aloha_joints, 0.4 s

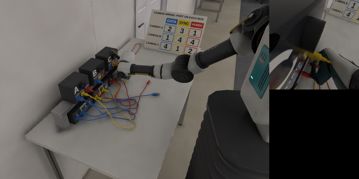R joints 34 23 45 -6 -64 108, 557 -538 18, 44 13 -89, -28 -92 -27, 1, tips 17 34 107, 19 56 109, 7 44 66, -10 42 59, -21 40 54. Torso joints 452. Base. Camera 356 435 722, 8 -78 -62, -99 -11 1
[0.590, 0.402, 0.787, -0.107, -1.118, 1.893, 0.01, 0.017, 0.034, 0.107, 0.019, 0.056, 0.109, 0.007, 0.044, 0.066, -0.010, 0.042, 0.059, -0.021, 0.040, 0.054, 0.452, 0.000, 0.000, 0.000]

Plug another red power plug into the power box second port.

[0.627, 0.396, 0.730, -0.121, -1.097, 1.889, 0.00, 0.018, 0.039, 0.104, 0.020, 0.050, 0.106, 0.007, 0.044, 0.065, -0.010, 0.042, 0.058, -0.021, 0.041, 0.053, 0.452, 0.000, 0.000, 0.000]
